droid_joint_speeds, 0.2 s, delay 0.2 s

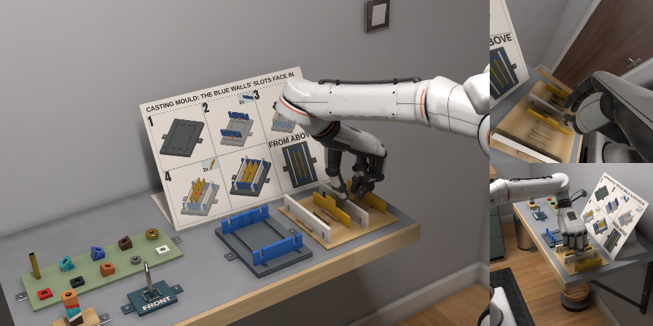R joints -20 2 100 -73 113 75, 513 4 73, 0 0 -100, 0 -100 0, 14, tips 22 49 176, 33 84 178, 9 84 178, -14 57 93, -30 56 85. Torso joints 311. Camera -463 752 803, 79 -40 -47, -48 -87 -8

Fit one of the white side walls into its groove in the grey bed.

[0.00, 0.03, 0.12, 0.09, -0.17, 0.17, 0.88, 0.000, 0.000, 0.000, 0.000, 0.000, 0.000, 0.000, 0.000, 0.000, 0.000, 0.000, 0.000, 0.000, 0.000, 0.000, 0.000]
